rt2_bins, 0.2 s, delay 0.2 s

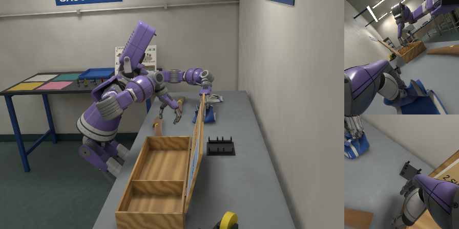R 372 -240 1012, -26 1 -97, 97 -1 -26, 60, tips 15 9 124, 21 84 125, 4 84 125, -12 85 122. L 526 73 955, -1 -36 -93, 3 93 -36, 0, tips 14 -38 124, 21 -52 126, 4 -51 125, -13 -47 122. Base. Camera 671 -1718 1628, -17 91 -37, 99 16 -6

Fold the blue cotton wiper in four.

0 128 128 128 128 128 128 97 128 128 128 128 128 128 128 128 128 128 128 128 129 143 120 114 130 129 255 128 128 128 128 128 128 128 128 128 128 128 128 128 128 128
